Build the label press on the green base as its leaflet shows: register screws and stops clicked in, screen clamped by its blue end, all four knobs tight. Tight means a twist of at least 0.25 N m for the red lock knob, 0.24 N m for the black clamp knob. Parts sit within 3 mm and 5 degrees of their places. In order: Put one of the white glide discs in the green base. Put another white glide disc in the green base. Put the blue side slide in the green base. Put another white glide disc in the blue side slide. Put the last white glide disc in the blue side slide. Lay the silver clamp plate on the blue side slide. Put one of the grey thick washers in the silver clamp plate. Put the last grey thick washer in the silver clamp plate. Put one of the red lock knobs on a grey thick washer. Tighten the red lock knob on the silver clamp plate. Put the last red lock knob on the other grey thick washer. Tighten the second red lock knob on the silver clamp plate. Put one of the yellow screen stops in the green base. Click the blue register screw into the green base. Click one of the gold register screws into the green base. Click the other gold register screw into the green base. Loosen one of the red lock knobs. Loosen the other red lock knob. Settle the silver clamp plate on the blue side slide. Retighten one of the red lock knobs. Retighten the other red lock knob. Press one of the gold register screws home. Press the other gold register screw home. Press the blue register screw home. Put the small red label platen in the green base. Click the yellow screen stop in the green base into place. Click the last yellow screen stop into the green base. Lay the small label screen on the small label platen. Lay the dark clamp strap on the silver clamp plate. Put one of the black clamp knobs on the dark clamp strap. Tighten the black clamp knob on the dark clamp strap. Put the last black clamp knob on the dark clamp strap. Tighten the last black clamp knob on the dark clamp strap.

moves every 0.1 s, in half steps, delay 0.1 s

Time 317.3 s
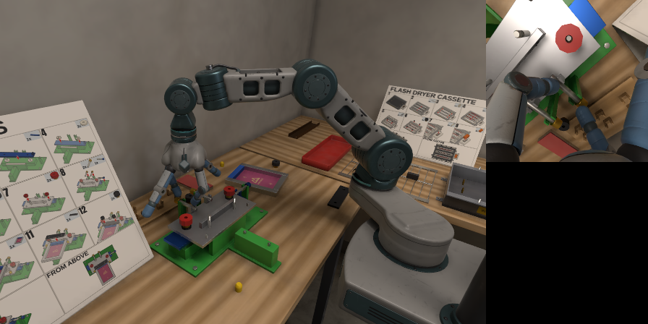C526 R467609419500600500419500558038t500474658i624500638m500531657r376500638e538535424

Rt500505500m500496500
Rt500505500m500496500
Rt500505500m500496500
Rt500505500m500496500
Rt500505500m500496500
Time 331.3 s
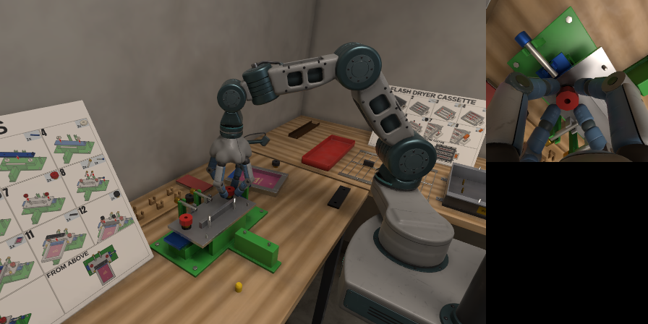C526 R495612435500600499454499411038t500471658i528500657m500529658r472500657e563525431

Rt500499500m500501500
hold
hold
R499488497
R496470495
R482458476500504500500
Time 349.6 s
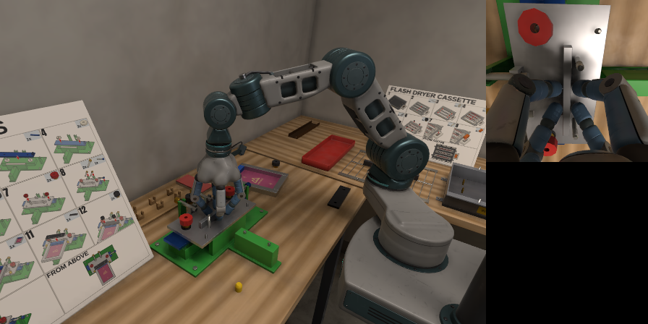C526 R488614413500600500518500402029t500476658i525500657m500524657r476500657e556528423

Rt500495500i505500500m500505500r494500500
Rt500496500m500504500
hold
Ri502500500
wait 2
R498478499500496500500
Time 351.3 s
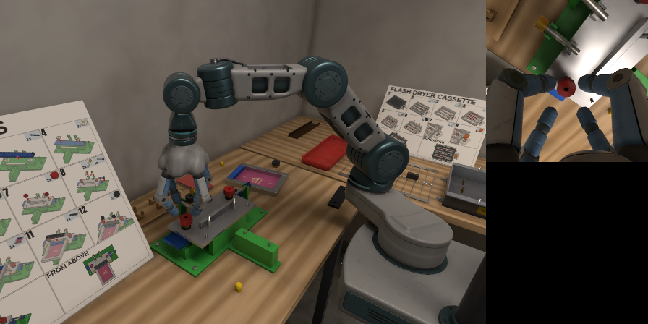C526 R470603400500600500574500432048t500467658i533500657m500534657r467500657e540532416

hold
R500502500e500490500
R500514500
R500528500
R500532500
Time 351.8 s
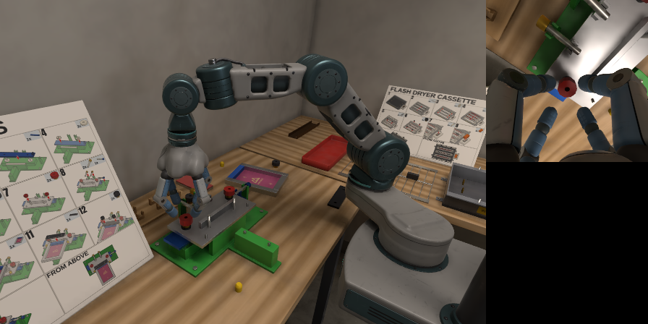C526 R470604400500600500573500432048t500467658i533500657m500534657r467500657e540531416

R500526500
R503520499
R501516498
R500510500
R499506502
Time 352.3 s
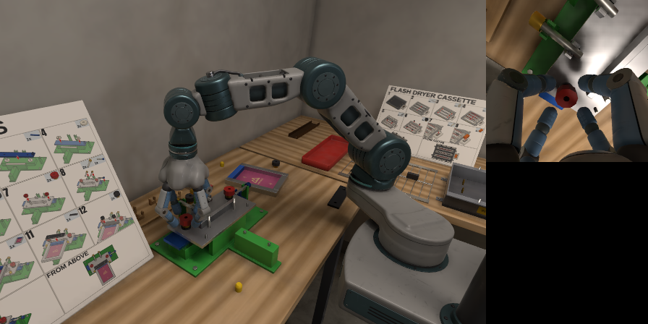C526 R470611400500600500574500432048t500467658i533500657m500534657r467500657e539533416

hold
R500502500
Rt500505500i495500500m500496500r504500500
hold
Rt500505500i495500500r504500500
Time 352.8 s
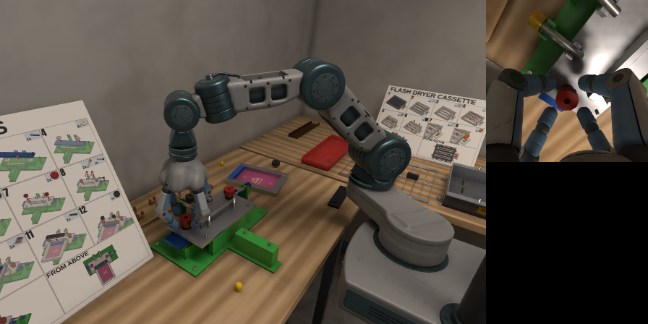C526 R470612400500600500573500432046t500468658i533500657m500533657r467500657e539533416

Rt500505500i495500500m500496500r504500500
Rt500505500i495500500r504500500
Rt500505500i495500500m500496501r504500500
Rt500505500i495500500m500496501r504500500
Rt500501500i495500500m500496500r504500500
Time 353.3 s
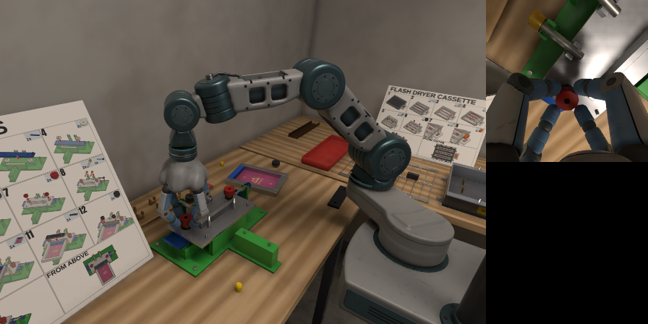C526 R470612400500600500573500432032t500476658i525500657m500527657r474500657e539533416

Ri500500499m500495500r504500501
R500500500500498500500i501500500m500494500r500500501
R500500500t500505498i494500498m500496498r504500498
Rt500510496i486500495m500490495r510500495
Rt500512494i482500492m500486492r515500492
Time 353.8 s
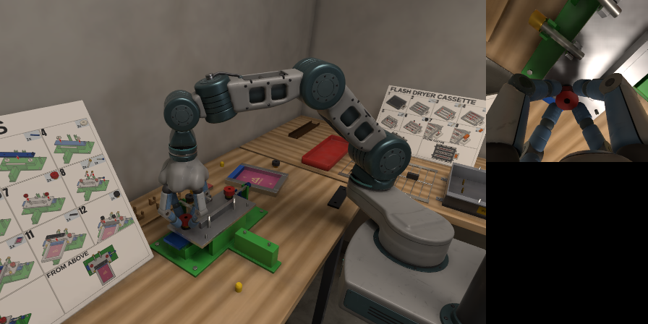C526 R470612400500600500574500433027t500478658i523500658m500523658r477500658e539533416

Rm500485492r515500492
Rt500512495i481500491m500483492r517500492
Rt500513494i479500489m500481490r519500490
Rt500514494m500480490r520500490
R500498500500508500500t500516492i475500486m500477487r523500487
R500498500500544500500t500520490i469500482m500471483r529500483
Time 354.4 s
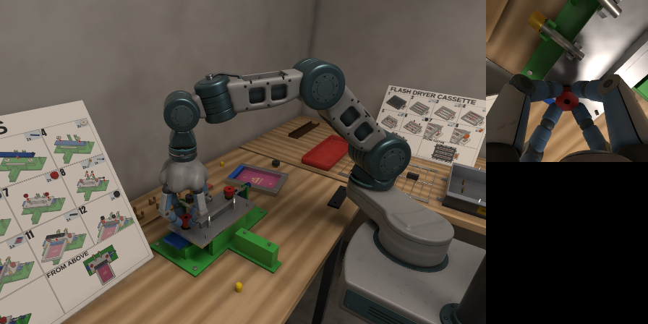C526 R470612400500600500573500432024t500479657i521500657m500523657r478500657e539533416

R500498500500582500500t500518491i472500484m500473485r526500485
R500498500499602502500t500516493i476500487m500477488r523500488e499502502
R500498500500604500500t500518491i473500484m500474485r526500485
R500498500500590500500t500520490i470500482m500471483r528500483
R500498500500576500500t500521489i469500481m500470482r530500482
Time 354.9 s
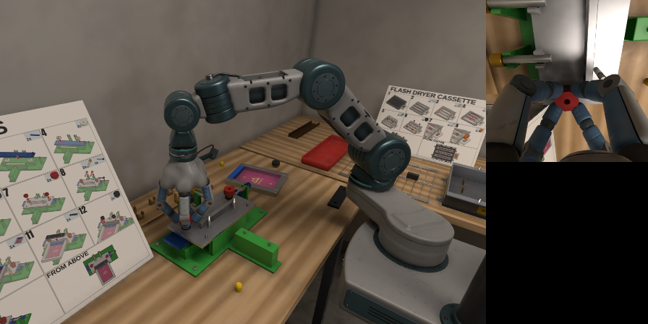C526 R470612400500600500505500400024t500479657i521500657m500522657r478500657e539533416

R500498500500570500500
R500498500500570500500e503506502
R500498500500570500500
R500498500499566502500
R500498500500550500500
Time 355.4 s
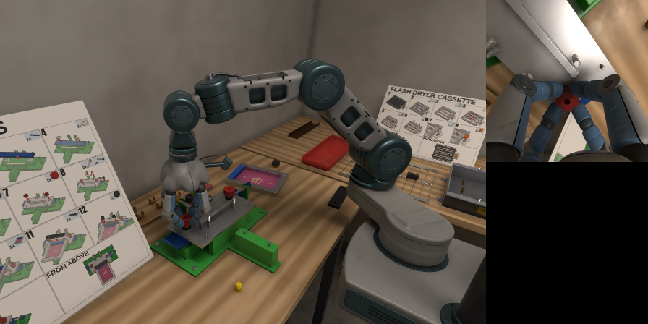C526 R470612400500600500444500417023t500480657i521500657m500522657r478500656e539533416

R500500500500488500500
hold
hold
hold
hold
R500500500500510500500
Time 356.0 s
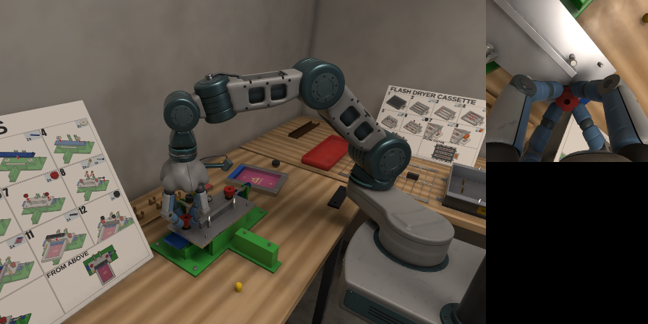C526 R470612400500600500443500418024t500480657i521500657m500522657r478500656e539533416

R500500500500520500500
R500500500500524500500
R500500500500524500500
R500500500500518500500
hold
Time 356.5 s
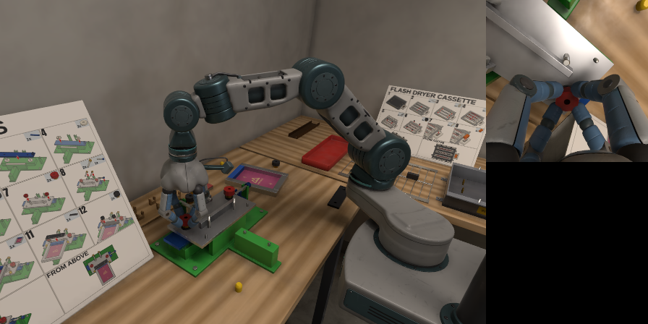C526 R470612400501600500431500428023t500480657i521500657m500522657r478500656e539533416

hold
R500500500500510500500
R500500500500518500500
R500500500500522500500
R500500500500520500500
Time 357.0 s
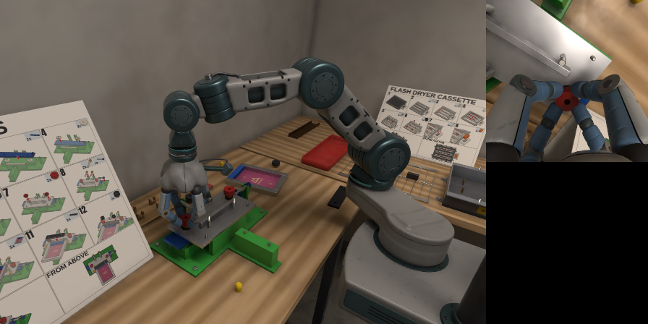C526 R470612400501600500425500433023t500480657i521500657m500522657r478500656e539533416

R500500500500514500500
hold
hold
Rt500515492i476499486m501477487r523499487
Rt500505497i491500496m500492496r508500496
Rt500499500i501500500m500501500r499500500
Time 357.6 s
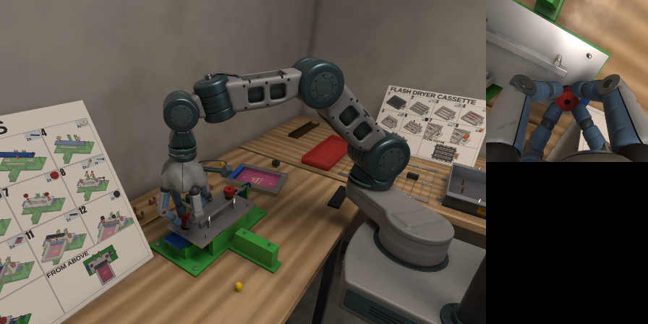C526 R470612400501600500420501440024t500479657i521500657m500522657r478500656e538533416

Rt500497500i503500500m500503500r497500500
Rt500495500i505500500m500505500r495500500
R500500500t500491500i509500500m500508500r491500500
Rm500506500r494500500
Ri504500500m500503500
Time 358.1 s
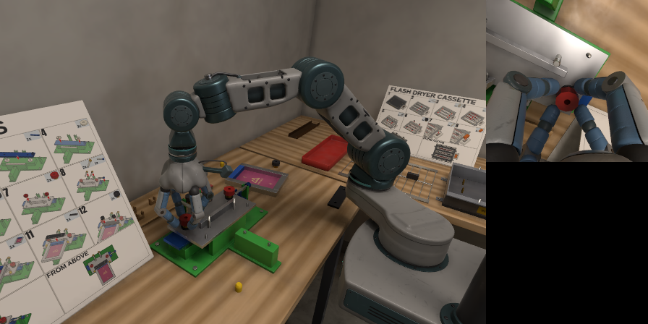C526 R470612400501600500419500441039t500471657i528500657m500529657r471500657e539533416

Rt500499500
hold
R500496500
R502478504
R507460512500498500500
R527456539500486500500e538482522
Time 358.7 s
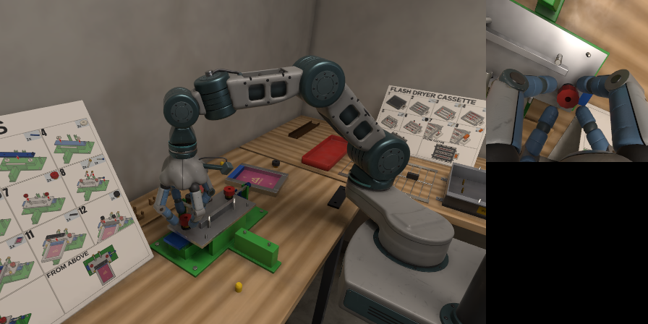C526 R470609401501600500419500441043t500469657i531500657m500531657r469500657e539532416

R549464568500474500500t500498500i503500500m500503500r498500500e558480535
R566476590500460500500
R570488598500452500500
R570498595500454500500
R565502587500462500500
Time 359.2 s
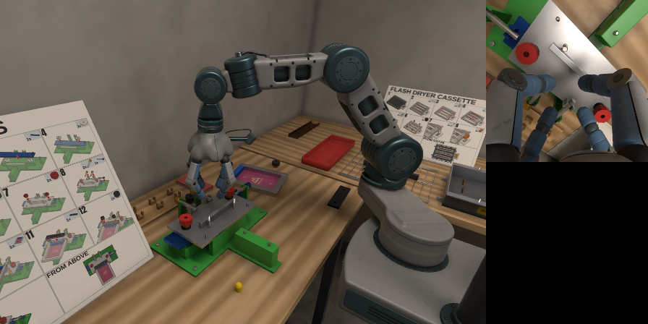C526 R485602421500600500442500419048t500467657i533500657m500534657r467500657e554526425

R551504569500478500500
R535504549501490498500
R517502525
hold
hold
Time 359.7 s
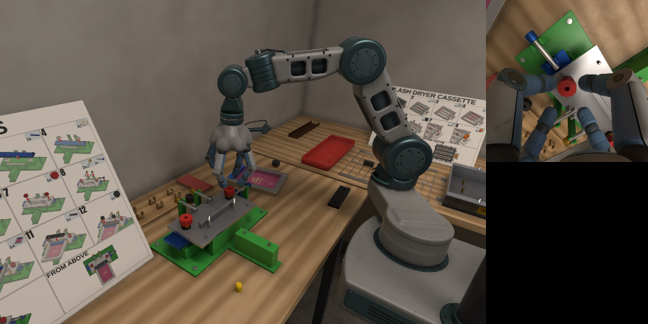C526 R495603435500600500455500411048t500467657i534500657m500534657r467500657e565522431

hold
hold
R500514500
R500528500
R500532500
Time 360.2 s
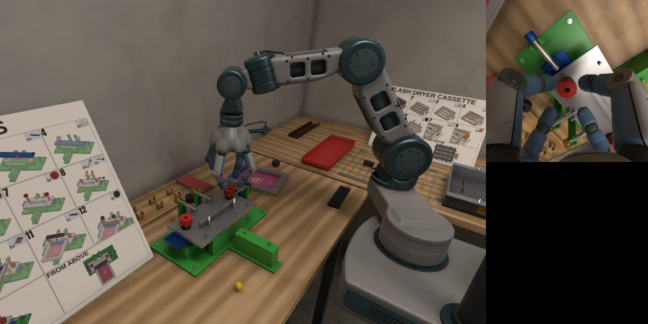C526 R495605435500600500455500411048t500467657i534500657m500534657r467500657e564522431

R500528500
R500522500
R500516500
R500510500
R500506500
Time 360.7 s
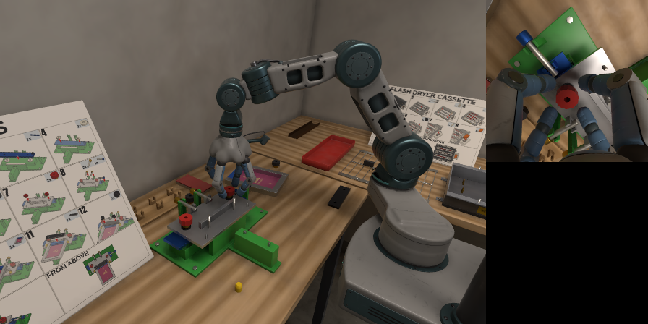C526 R494611435500600500455500411048t500467657i534500657m500534657r467500657e563524431

hold
hold
Rt500504500i495500500m500496500r503500500
hold
Rt500504500i495500500m500496500r503500500
Rt500504500i495500500m500496500r503500500
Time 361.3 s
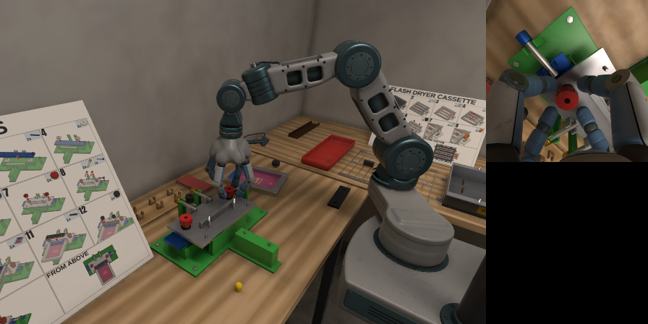C526 R494612435500600500455500411043t500470657i531500657m500531657r469500657e563524431

Rt500504500i495500500m500496500r503500500
Rt500504500i495500500m500496500r503500501
Rt500504500i495500500m500496500r503500501
Rt500504500i495500500m500496500r504500500
Rt500504500i499500500m500496500r505500500
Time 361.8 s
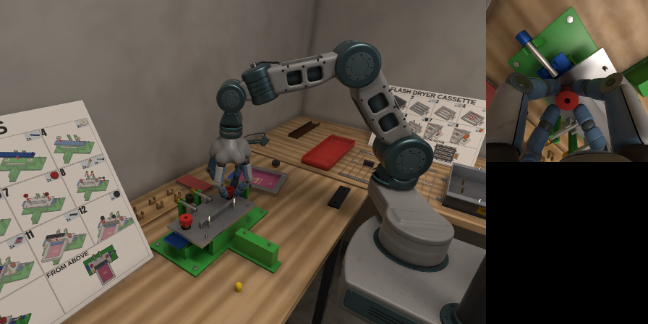C526 R494612435500600500455500411031t500476657i524500658m500526657r473500658e563524431

Rt500499500m500496500r505500500
Ri501500499m500501500r505500500
Rt500504498i493500497m500496498r504500498
Rt500510496i485500494m500488494r511500494
Rt500512495i482500492m500485493r514500492
Rt500510496r514500493
Rt500511495i482500491m500484492r516500492
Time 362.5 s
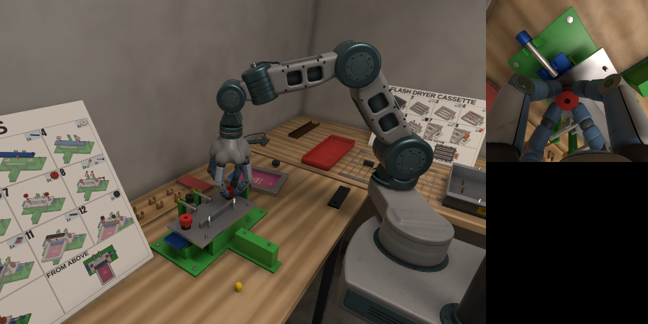C526 R494612435500600500454500411025t500478657i522500657m500522657r478500657e563524431

Rt500512495i480500490m500482491r518500491
Rt500513494i478500489m500480490r520500490
hold
R500498500499508502500t500516492i475500486m500477487r523500487
R500498500499544502500t500520489i469500481m500471483r529500482e504504500
R500498500500582500500i468500480m500470482r530500482
R500498500500602500500
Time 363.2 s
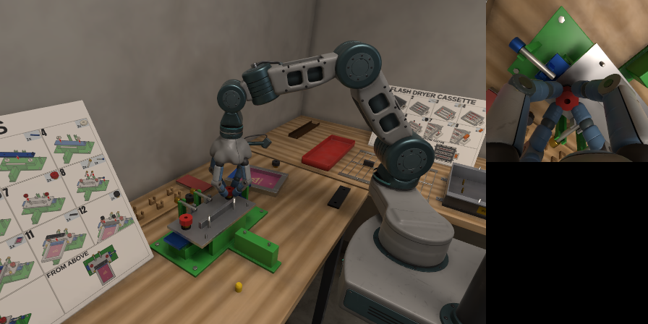C526 R495612435500600500436500423023t500479656i521500657m500522656r479500656e563524431

R500498500500604500500
R500498500500590500500e503502499
R500498500500576500500
R500498500500570500500
R500498500500568500500
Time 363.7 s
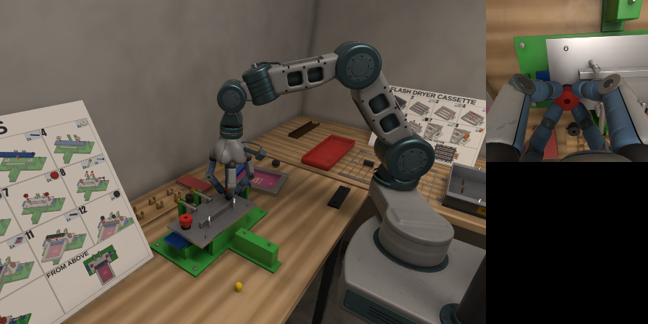C526 R495612435500600500400500495023t500479656i521500657m500521656r479500656e563525431

R500498500500568500500
R500498500500566500500
R500498500501550498500e499508497
R500500500500478500500
hold
